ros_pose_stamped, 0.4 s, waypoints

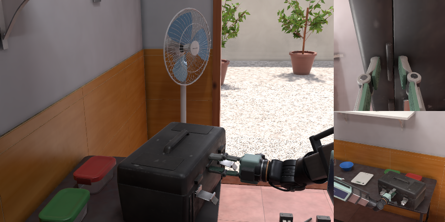R 498 455 131, 23 97 0, 0 0 -100, 29. Base. Camera -563 399 625, 94 17 -30, 17 -98 -3
pose: {position: {x: 0.4975, y: 0.4554, z: 0.1309}, orientation: {x: -0.703, y: 0.081, z: -0.081, w: 0.702}}
gripper: {position: 0.0285}
base: {forward: 0.0000, left: 0.0000, turn_left: 0.000}

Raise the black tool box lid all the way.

pose: {position: {x: 0.4976, y: 0.4555, z: 0.1307}, orientation: {x: -0.703, y: 0.081, z: -0.082, w: 0.702}}
gripper: {position: 0.0013}
base: {forward: 0.0002, left: 0.0000, turn_left: 0.000}
